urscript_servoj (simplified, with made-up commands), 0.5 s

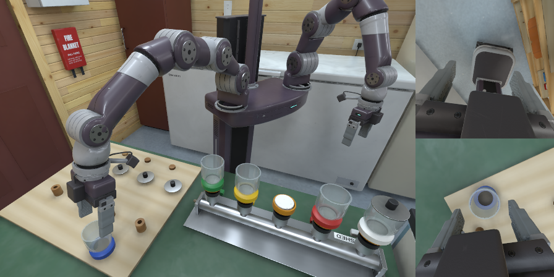R joints 68 49 15 55 0 46 0, 284 -735 111, 10 -23 -97, -92 -38 0, 77. L joints -9 15 26 109 0 29 9, 392 133 95, 0 0 -100, 0 -100 0, 94. Torso joints 665. Base. Camera 695 -672 537, -72 42 -54, 51 86 -2
right: servoj([1.1841, 0.8573, 0.2602, 0.9624, 0.0061, 0.8029, -0.0066])
right: rq_move(46)
left: servoj([-0.1613, 0.2656, 0.4557, 1.9083, 0.0006, 0.5126, 0.1607])
left: rq_move(0)
set_torso([0.665])
set_base([0.000, 0.000, 0.0000])

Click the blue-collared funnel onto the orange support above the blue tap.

right: servoj([1.1818, 0.9035, 0.2616, 0.9346, 0.0021, 0.7795, -0.0019])
left: servoj([-0.1629, 0.2659, 0.4554, 1.9079, -0.0009, 0.5134, 0.1636])
set_base([0.000, 0.000, 0.0002])
